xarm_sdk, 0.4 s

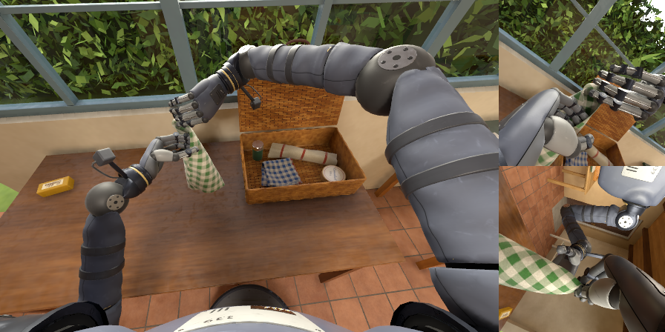R 521 176 458, 6 90 -42, -100 6 0, 0, tips 16 49 124, 23 57 127, 4 45 125, -12 47 122, -28 49 109. L 487 158 396, 41 -90 -17, -91 -42 0, 24, tips 15 -27 125, 21 -66 126, 4 -66 126, -12 -67 122, -28 -69 109. Base. Head 0 52. Camera 125 0 765, 62 0 -79, 0 -100 0
right.set_servo_cartesian([520.8, 176.3, 457.8, -179.7, 65.1, -93.3])
right.set_gripper_position(0)
right.move_thumb(16.4, 48.8, 124.2)
right.move_index(22.9, 56.9, 127.0)
right.move_middle(3.8, 45.4, 124.6)
right.move_ring(-12.3, 47.1, 121.7)
right.move_little(-27.8, 49.3, 109.2)
left.set_servo_cartesian([486.8, 157.8, 395.7, -179.1, -80.1, -66.4])
left.set_gripper_position(211)
left.move_thumb(15.2, -27.3, 124.5)
left.move_index(20.9, -66.1, 125.8)
left.move_middle(4.0, -66.1, 125.7)
left.move_ring(-12.5, -66.6, 121.8)
left.move_little(-27.7, -68.7, 109.4)
base.move(0.0, 0.0, 0.0)
head.move(0.1, 52.0)

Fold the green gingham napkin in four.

right.set_servo_cartesian([520.7, 176.4, 457.8, -179.7, 65.0, -93.2])
right.move_thumb(17.4, 68.4, 115.9)
right.move_index(20.4, 39.8, 121.2)
right.move_middle(4.5, 40.7, 122.0)
right.move_little(-27.7, 49.3, 109.2)
left.set_servo_cartesian([484.2, 149.5, 391.0, -179.1, -80.1, -66.4])
left.set_gripper_position(210)
left.move_thumb(15.4, -27.0, 123.8)
left.move_index(21.1, -65.6, 125.1)
left.move_middle(4.0, -66.5, 126.0)
left.move_ring(-12.5, -66.5, 121.8)
left.move_little(-27.7, -68.6, 109.4)
